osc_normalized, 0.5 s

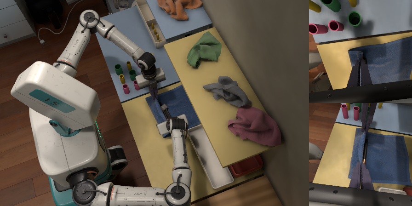R 437 37 75, -2 50 -87, 100 2 -1, 4. L 432 194 72, 0 -14 -99, 100 1 0, 4. Base. Camera 267 -600 1515, 9 46 -88, 93 -35 -9

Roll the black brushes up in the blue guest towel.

[0.091, 0.002, -0.116, 0.000, 0.000, 0.000, 1.00, 0.094, -0.002, -0.113, 0.000, 0.000, 0.000, 1.00, 0.000, 0.000, 0.000]
